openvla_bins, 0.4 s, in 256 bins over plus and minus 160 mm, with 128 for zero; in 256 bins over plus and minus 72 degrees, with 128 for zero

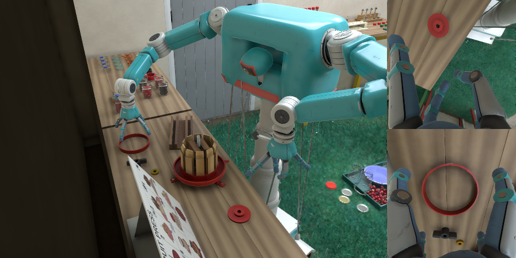R -274 8 1443, 4 85 52, 91 19 -37, 126, tips 0 -86 115, 86 0 115, 0 86 115, -86 0 115. L 260 134 982, 3 85 52, -14 -52 85, 15, tips 0 14 123, 93 0 111, 0 -14 123, -93 0 111. Base. Camera 1664, -3 -85 -53

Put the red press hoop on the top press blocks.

127 130 130 128 129 128 255 128 128 128 128 128 128 128 128 128 128 128 128 128 128 128 128 128 128 30 128 128 128 128 128 128 128 128 128 128 128 128 128 128 128
